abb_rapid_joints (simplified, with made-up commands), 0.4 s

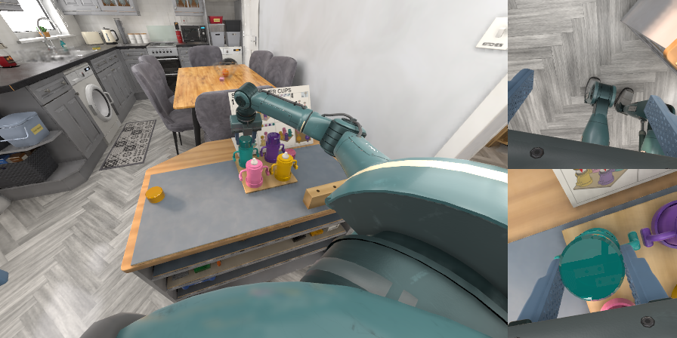R joints 70 51 -60 76 61 -89 47, 591 -399 140, 27 -14 -95, -46 -89 0, 54. L joints 110 61 -103 111 -80 91 -125, 419 279 199, -1 1 -100, 11 -99 -1, 110. Torso joints 296. Base. Head -38 41. Camera 96 -52 512, 59 -47 -66, -62 -78 0
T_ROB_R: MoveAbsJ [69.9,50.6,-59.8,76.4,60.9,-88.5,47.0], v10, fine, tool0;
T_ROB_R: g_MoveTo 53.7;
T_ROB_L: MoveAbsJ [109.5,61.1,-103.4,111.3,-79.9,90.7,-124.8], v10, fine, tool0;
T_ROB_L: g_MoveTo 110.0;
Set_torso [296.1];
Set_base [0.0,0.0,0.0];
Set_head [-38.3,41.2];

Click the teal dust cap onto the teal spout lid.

T_ROB_R: MoveAbsJ [67.8,50.3,-60.1,75.6,60.2,-86.0,47.1], v40, fine, tool0;
T_ROB_R: g_MoveTo 44.5;
T_ROB_L: MoveAbsJ [109.4,60.7,-103.5,110.9,-79.9,90.7,-124.8], v10, fine, tool0;
Set_base [-0.1,0.2,0.0];
Set_head [-38.1,41.1];
